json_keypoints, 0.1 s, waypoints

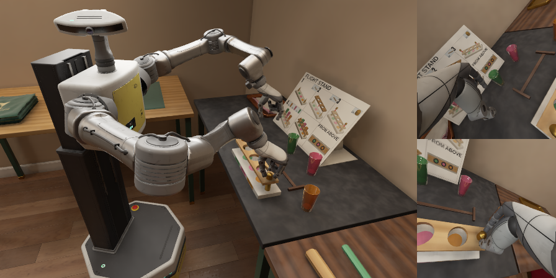R 668 -125 98, -3 5 -100, 100 -2 -3, 10, tips 15 32 134, 17 67 135, 7 48 68, -11 47 60. L 666 195 158, -1 0 -100, -100 1 1, 35, tips 13 -16 134, 16 -86 135, 7 -47 80, -11 -43 71. Base. Camera 573 -823 670, -15 83 -54, 98 17 0
{"right": {"points": [671.6, -130.7, 217.5, 653.3, -124.7, 98.1, 683.2, -125.4, 97.2], "thumb": [15.5, 31.7, 134.2], "index": [16.7, 67.5, 134.7], "middle": [7.4, 48.3, 67.8], "ring": [-10.7, 46.9, 60.5]}, "left": {"points": [667.7, 194.4, 278.4, 639.0, 194.9, 158.7, 693.6, 194.3, 158.1], "thumb": [12.9, -15.8, 133.9], "index": [16.2, -86.0, 135.1], "middle": [7.0, -47.2, 79.7], "ring": [-10.7, -43.0, 71.1]}, "base": [0.0, 0.0, 0.000]}

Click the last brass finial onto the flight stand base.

{"right": {"points": [663.8, -141.5, 247.5, 639.3, -136.1, 128.3, 681.0, -137.2, 127.0], "thumb": [13.9, 22.5, 133.7], "index": [16.1, 77.8, 135.3], "middle": [7.4, 47.2, 72.8], "ring": [-10.6, 45.3, 66.1]}, "left": {"points": [718.7, 183.5, 268.4, 689.2, 183.5, 148.3, 748.8, 183.8, 148.5], "thumb": [12.4, -12.5, 133.9], "index": [16.2, -89.3, 135.1], "middle": [7.0, -47.2, 79.8], "ring": [-10.7, -43.0, 70.2]}, "base": [-0.1, 0.0, -0.001]}
